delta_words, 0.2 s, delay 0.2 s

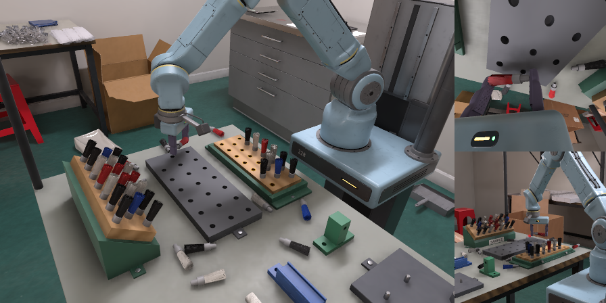R -121 448 718, 0 100 0, -32 0 -95, 61. Base. Camera 1307, 2 53 85, 100 -3 0

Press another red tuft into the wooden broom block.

R right 12 down 25 near 12 ccw 8 close 6 B500500500
